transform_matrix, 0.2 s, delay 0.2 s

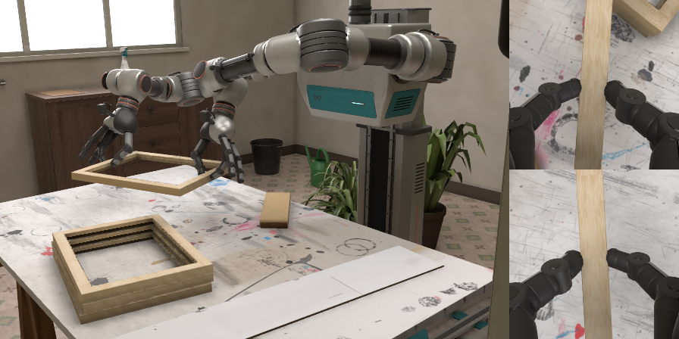R 709 -293 146, 50 21 -84, 41 -91 2, 16, tips 0 -17 143, 23 78 145, 0 16 145, -23 83 143. L 577 -10 145, 49 24 -84, 41 -91 -2, 15, tips 0 17 144, 23 -81 144, 0 -16 146, -23 -81 144. Base. Camera 1296 1109 511, -59 -76 -26, -79 62 -2
right matrix: 0.762 0.409 0.503 0.709 0.352 -0.912 0.209 -0.293 0.544 0.017 -0.839 0.146; gripper: 0.016; thumb: 0.000 -0.017 0.143; index: 0.023 0.078 0.145; middle: 0.000 0.016 0.145; ring: -0.023 0.083 0.143
left matrix: 0.771 0.406 0.490 0.577 0.329 -0.913 0.240 -0.010 0.545 -0.024 -0.838 0.145; gripper: 0.015; thumb: 0.000 0.017 0.144; index: 0.023 -0.081 0.144; middle: 0.000 -0.016 0.146; ring: -0.023 -0.081 0.144
base: 0.000 0.000 0.000

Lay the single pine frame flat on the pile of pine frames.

right matrix: 0.818 0.211 0.535 0.721 0.187 -0.977 0.100 -0.250 0.544 0.019 -0.839 0.149; gripper: 0.001; thumb: 0.000 0.002 0.134; index: 0.023 0.077 0.146; middle: 0.000 -0.016 0.128; ring: -0.023 0.079 0.145
left matrix: 0.825 0.204 0.527 0.651 0.160 -0.979 0.128 0.052 0.542 -0.022 -0.840 0.150; gripper: 0.001; thumb: 0.000 -0.004 0.134; index: 0.023 -0.078 0.145; middle: 0.000 0.018 0.127; ring: -0.023 -0.078 0.145
